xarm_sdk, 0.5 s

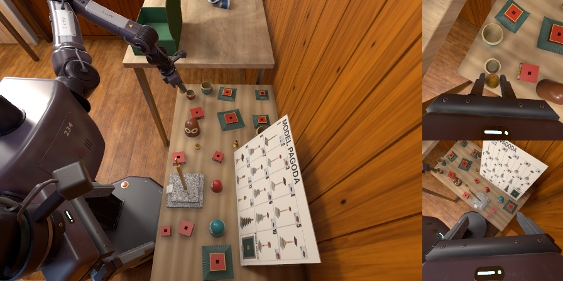R 381 -183 468, 30 35 -89, 73 -68 -2, 110. L 323 489 88, 34 17 -92, 46 -89 0, 33. Base. Camera 528 -243 819, -5 52 -85, 100 8 -1
right.set_servo_cartesian([381.0, -182.5, 467.8, -178.7, -27.5, 46.4])
right.set_gripper_position(850)
left.set_servo_cartesian([323.2, 489.0, 88.0, 179.7, -22.5, 27.4])
left.set_gripper_position(256)
base.move(0.0, 0.0, 0.0)

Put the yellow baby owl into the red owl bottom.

right.set_servo_cartesian([381.7, -181.6, 467.7, -178.6, -27.4, 46.4])
left.set_servo_cartesian([354.1, 506.5, 59.3, 180.5, -22.4, 27.1])
left.set_gripper_position(151)
base.move(0.1, 0.1, 0.0)
